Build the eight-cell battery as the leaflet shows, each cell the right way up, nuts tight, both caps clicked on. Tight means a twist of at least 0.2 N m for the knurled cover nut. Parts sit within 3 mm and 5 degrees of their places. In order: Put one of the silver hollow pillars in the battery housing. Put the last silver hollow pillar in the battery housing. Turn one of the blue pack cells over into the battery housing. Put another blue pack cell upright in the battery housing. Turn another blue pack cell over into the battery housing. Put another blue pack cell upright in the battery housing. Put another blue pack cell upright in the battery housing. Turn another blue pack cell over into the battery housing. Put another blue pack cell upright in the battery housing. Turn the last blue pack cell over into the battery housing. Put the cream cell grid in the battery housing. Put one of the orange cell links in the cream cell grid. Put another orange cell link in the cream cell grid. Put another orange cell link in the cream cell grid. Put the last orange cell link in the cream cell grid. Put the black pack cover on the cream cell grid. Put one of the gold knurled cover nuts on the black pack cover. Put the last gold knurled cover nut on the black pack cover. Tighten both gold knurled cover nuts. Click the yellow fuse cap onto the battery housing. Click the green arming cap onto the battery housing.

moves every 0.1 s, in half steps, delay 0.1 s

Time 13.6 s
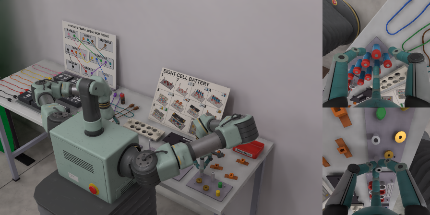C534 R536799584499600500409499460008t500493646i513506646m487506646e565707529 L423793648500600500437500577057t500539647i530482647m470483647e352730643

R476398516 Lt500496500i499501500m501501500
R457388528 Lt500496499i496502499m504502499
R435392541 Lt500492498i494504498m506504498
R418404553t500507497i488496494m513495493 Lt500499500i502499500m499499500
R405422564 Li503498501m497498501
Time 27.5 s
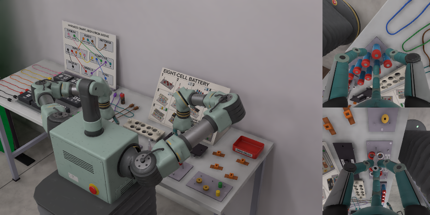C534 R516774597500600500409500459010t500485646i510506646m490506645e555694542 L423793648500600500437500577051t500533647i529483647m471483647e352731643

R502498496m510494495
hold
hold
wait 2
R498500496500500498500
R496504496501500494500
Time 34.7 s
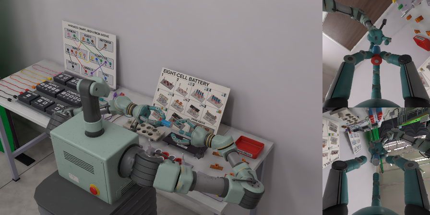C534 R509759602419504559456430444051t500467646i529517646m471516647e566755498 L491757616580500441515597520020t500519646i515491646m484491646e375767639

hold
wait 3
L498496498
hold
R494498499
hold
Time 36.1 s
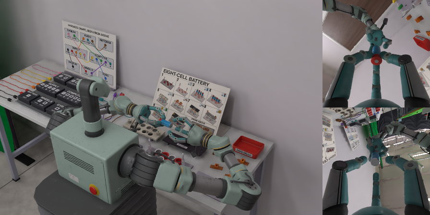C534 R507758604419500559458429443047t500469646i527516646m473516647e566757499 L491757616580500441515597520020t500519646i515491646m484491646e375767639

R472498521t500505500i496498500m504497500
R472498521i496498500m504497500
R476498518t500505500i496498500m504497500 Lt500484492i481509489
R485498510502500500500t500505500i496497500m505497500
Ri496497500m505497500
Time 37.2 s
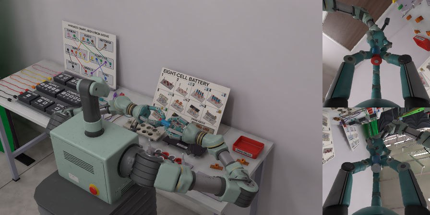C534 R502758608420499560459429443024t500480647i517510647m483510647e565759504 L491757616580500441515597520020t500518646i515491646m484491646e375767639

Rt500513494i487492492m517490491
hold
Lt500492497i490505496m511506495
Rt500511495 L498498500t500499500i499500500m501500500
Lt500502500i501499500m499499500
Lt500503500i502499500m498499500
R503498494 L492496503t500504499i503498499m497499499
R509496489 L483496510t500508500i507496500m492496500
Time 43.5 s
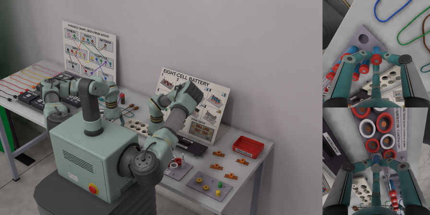C534 R487799625501600501401501485020t500482646i516509646m485509646e520700576 L430800658500600500438500578020t500519646i516491646m485491646e361730646

R500498496t500499500i500499500m501500500 L500480498
Rt500498500i501501500m499501500 L500458498
Rt500497500i502501500m498501500 L500434496
R502490496t500497500i503502500m497502500 L507408493500504500500e504454504
R500478496t500492500i507504500m492505500e500498500 L513386489500508500500t500488495i486508493m515510491e512442505
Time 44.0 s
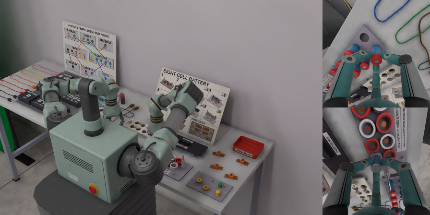C534 R487799625501600501401501485025t500479646i518510646m483510647e520700576 L430793658500600500438500578020t500519646i516491646m485491646e361726647

R507456491504500504500t500488500i511506500m488507499e520478482 L528378481500512500500t500486494i484509491m517511490
R520436480510500515500m490506500e555464456 L550384467500518500500t500485493i482511490m519512488
R542424464521500528500i506503501 L571400453500522500500
R562424448530500543500 L591418443500524502500
R575430436536500554500 L604436435500524502500i483510490
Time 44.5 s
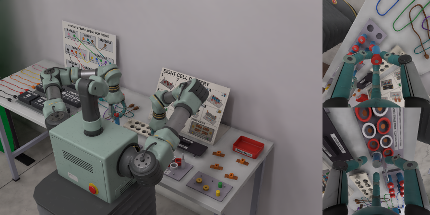C534 R489791623495600505401496484049t500467646i528516646m472516647e527694570 L437773654501600500445501583020t500519646i515491646m485491646e367717648

R580438428542498559500 L610450431500524500500
R580446426544498561500 L612462430500524500500
R580450428544500561500 L610470429500524500500
R580452428544500561500 L612476430500524500500
R582454428542500561500 L614484428500524498500
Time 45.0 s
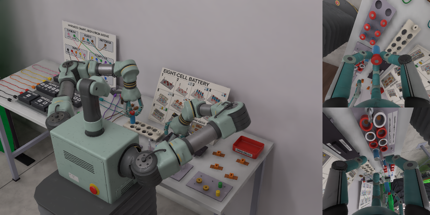C534 R504778610457585531410462478051t500467646i529516647m471517647e562702534 L459763641500600500460500592020t500519646i515491646m485491646e389710651

R584458429544500559500 L614494428500524498500
R584458429544500561500 L614504430500522498500
R584460429544500561500 L610520433500522500500
R582458428544500561500 L601542437500522500500
R580458432544500559500 L582570447500518500500
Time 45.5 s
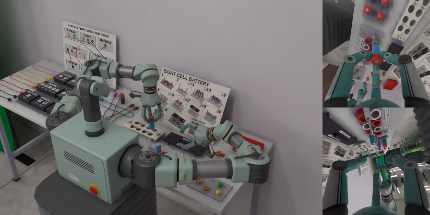C534 R520768596428547551432437462051t500466646i529516647m471517647e572729497 L483762627500600500476500597020t500519646i515491646m485491646e415709648

R575456436542500557500 L561596460500514498500
R560458448535500548500 L537610476
R538462464526500535500 L517614488
R518472480516500522500 L505600492
L500576496
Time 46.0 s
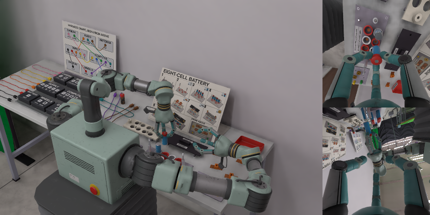C534 R535759584419503559457430444051t500466646i529516647m471517647e569741481 L496783619500600500485500599020t500519646i515491646m485491646e430724645

L498546498
hold
hold
hold
L496498500
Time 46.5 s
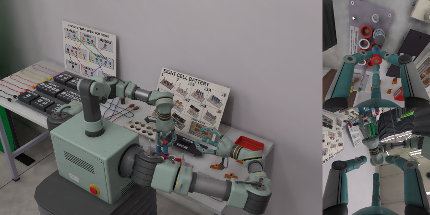C534 R535758583419499559459429442051t500466646i529516647m471517647e569742481 L496792619500600500485500599020t500519646i515491646m485491646e430728644

hold
Lt500485492m518513488
hold
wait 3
R494496501 L496498500
R492496501 L494498501
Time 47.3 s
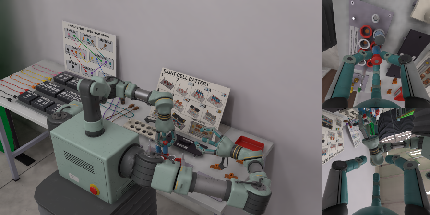C534 R535758583419499559459429442051t500466646i529516647m471517647e569742481 L496792619500600500485500599020t500519646i515491646m485491646e430728645

hold
hold
R496498500
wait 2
L496502496
L497506494502500498500
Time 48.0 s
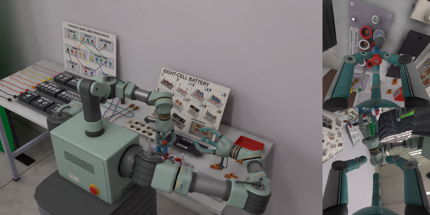C534 R535758584419499559459429442051t500466646i529516647m471517647e569742481 L495792619500600500485500599020t500519646i515491646m485491646e429728645

L497510494
L496512496
L496514498
L496516500
L498516500
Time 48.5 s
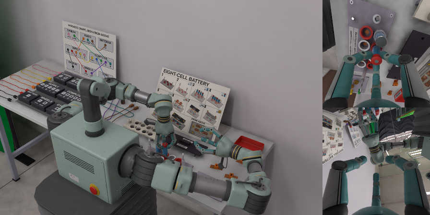C534 R535758584419499559459429442051t500466646i529516647m471517647e569742481 L495795618501600501485499599020t500519646i515491646m485491646e430730645

L498518500
L498516500
L496514500
L496508500
hold
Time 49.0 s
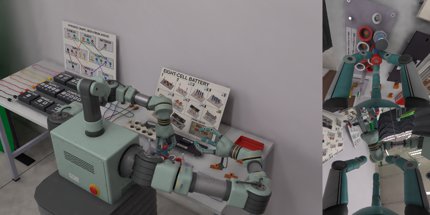C534 R535758584419499559459429442051t500466646i529516647m471517647e569742481 L495799618501600501485499599020t500519646i515491646m485491646e430732644

hold
Lt500488495i487508493m514510492
Lt500496499i496503498m505503498
Lt500501500i501500500m499500500
L498496500t500502500i502499500m498499500
L498486498t500503500i503498500m497499500
L496470500t500504500i503498500m497498500
L484446502500498500500t500512500i511494500m489493500
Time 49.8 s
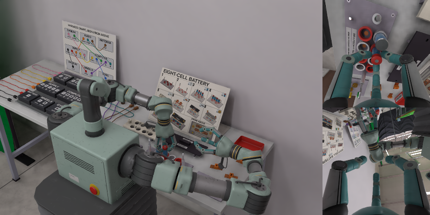C534 R535758584419499559459429442051t500466646i529516647m471517647e569742481 L495798618501600501485499599026t500522646i518490646m482490646e430732644

L465428510500492500500
L433426521498484500500
L406436530498476500500i504497501m496498500
L383452540498470500500
L375464543498466502500
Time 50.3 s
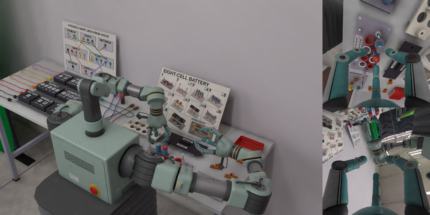C534 R535758584419499559459429442051t500466646i529516647m471517647e569742481 L485786622501600500476500597050t500533646i528484646m472483646e421725648

L370476544500466502500i501500500
L369484544500466502500
L369494544500468502500
L369502544498468502500
L369512542498470502500
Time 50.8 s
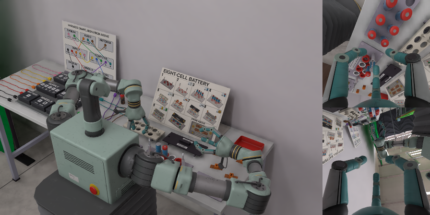C534 R535758584419499559459429442051t500466646i529516647m471517647e569742481 L459782631500600500453500588051t500533646i529483647m471483646e394723652

L373522543498472502500
L383538538500476502500
L400550531500482502500
L431550521
L460542514
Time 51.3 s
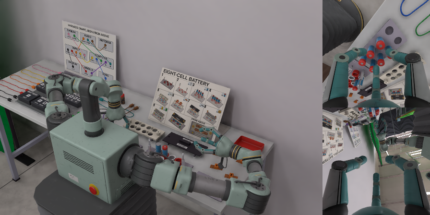C534 R534758584419499559459429442051t500466646i529516647m471517647e569742481 L434790640500600499438501579051t500533646i529483647m471483646e364728648

L481526506
hold
hold
L498500498
hold
hold
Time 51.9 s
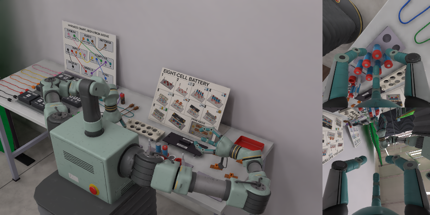C534 R534758584419499559459429442051t500466646i529516647m471517647e569742482 L432793641499600499438500578051t500533646i529483647m471483646e362729647

hold
hold
L500498498
hold
L500498498
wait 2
R489498505 L498510500t500496500i496502500m504502500
R476496514 L498520500500498498500
R454496531 L500530500t500496500i496502500m504502500
R433496547 L500532502502498498500t500496500i496503500m504503500
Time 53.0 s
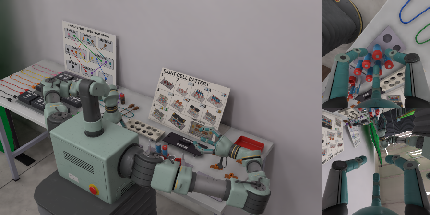C534 R533758585419499559459429442051t500466646i529516647m471517647e569743483 L432796641500600499438500578044t500530646i526485647m474485646e362731647

R413498561e504514559 Lt500496500i496503500m504503500
R402498568 L498512500t500496500i496503500m504503500
R402498568 Lt500496500i495502500m504502500
R409496561 Lt500496500i495502500m504502500
R429496547 Lt500496500i495502500m504502500
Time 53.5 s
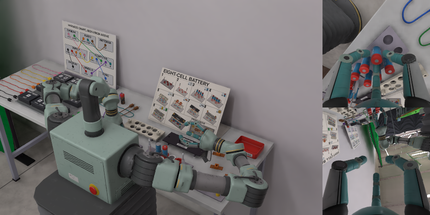C534 R517758597419499558459429442051t500466646i529516647m471517647e569745493 L432799641500600500437500578033t500525646i521488647m479488646e362733647

R448496533 Lt500496500i496503500m504502500
Lt500496500i496503500m504502500
R487498507 Lt500496500i495503500m504502500
Lt500499500i498501499m502501499
L500496498t500494497i491505495m509505495
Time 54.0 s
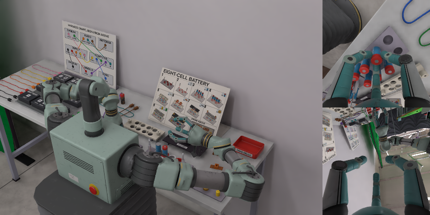C534 R507758604419499559459429442051t500466646i529516647m471517647e569748500 L432799641500600500437500578023t500520647i516491647m483490647e362733647

L500486500t500488494i484509490m516510490
L500470500t500484492i480512487m520512488
L500438498498500498500i481511488
L500412496495500493500
L507386495488500483500e475452493
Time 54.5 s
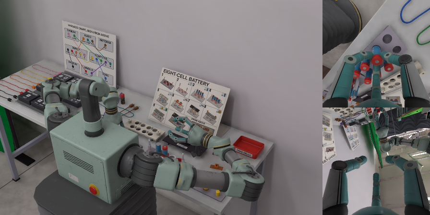C534 R507758604419499559459429442051t500466646i529516647m471517647e569748501 L432796641500600500437500578020t500519646i514492646m484491646e362731647

L517374492479500472500
L532382487470500459500
L546402481463500448500
L559426476458500443500
L569442473456500439500
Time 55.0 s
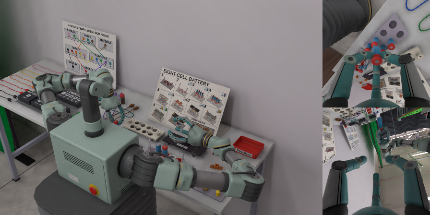C534 R507758604419499559459429442051t500466646i529516647m471517647e569748501 L437773639521597485440525576020t500519646i514492646m484491646e355724644

L577456472456500439500
L584464469456500439500
L588472465456500439500
L592476464456500439500
L597482462456498439500
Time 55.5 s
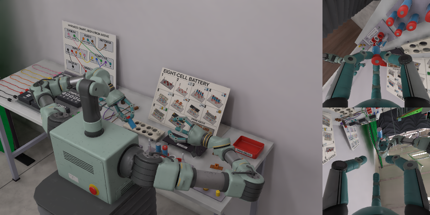C534 R507758604419499559459429442051t500466646i529516647m471517647e569748501 L454764632556571458460568562020t500519646i514492646m484491646e352732642

L599484460456498439500
L601488459456498439500
L601490455456498439500
L604492451460498445500
L600494448467498454500
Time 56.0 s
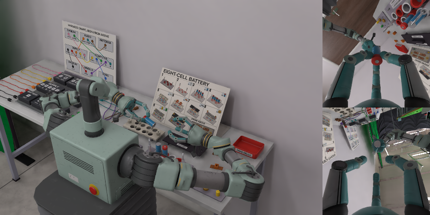C534 R507758604419499559459429442051t500466646i529516647m471517647e569748501 L477759623579521442499594533020t500519646i514492646m484491646e364756641

L581494454477500469500
L558496462488500483500
L533496475i482511489
hold
hold
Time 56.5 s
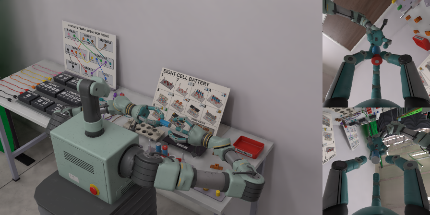C534 R507758604419499559459429442051t500466646i529516647m471517647e569748501 L491758616581500441515597521020t500519646i514492646m484491646e374767639

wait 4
R500498498
hold
hold
hold
R494498501t500504500i496498500m504498500
R487498507498502498500i495498500m505497500
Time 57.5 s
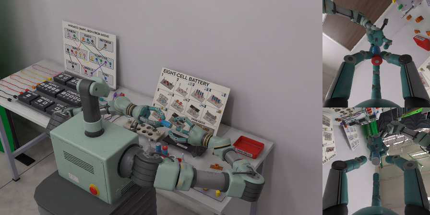C534 R507758604419499559459429442051t500467646i529516647m471517647e569748501 L491758615581500441515597521020t500519646i515492646m484491646e374767639

R476496514t500504500i495498500
R468496521498504496500t500504500i495497500m505497500 Lt500484492i483510490m518512489
R468496519t500504500i495497500m505497500
R474496515498502496500t500504500i495497500m505497500
R485496508498502498500t500504501i495497500m505497500
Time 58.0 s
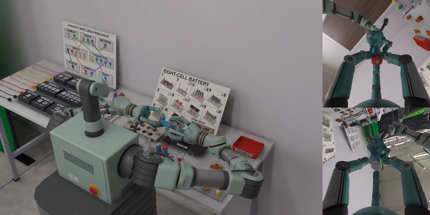C534 R503758607420501560457429444035t500473646i522513647m478513647e569748504 L491758616581500441515597521020t500519646i515492646m484491646e374767639

Rt500504501i495497500m505497500
Rt500505500i495497500m505497500
Rt500506500i495497500m505497500
Rt500506500i499499500m505497500
Rt500503499i495497498m504497498
Rt500509495i487492493m512493493
